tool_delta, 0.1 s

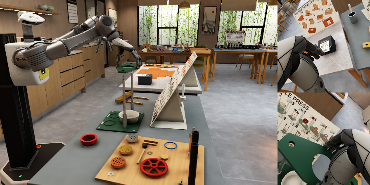R -59 176 1057, 0 100 1, 98 0 -18, 91, tips 10 -1 134, 25 105 136, 7 106 135, -11 106 131. L -285 158 1699, 0 100 0, -99 0 -13, 104, tips 9 10 133, 25 -112 135, 6 -113 135, -11 -113 131. Base. Camera 492, 0 29 96, 100 1 0

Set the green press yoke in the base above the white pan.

R495503508499500500485t499524501i499488502m500493500r500497500 L500500500 B500500500
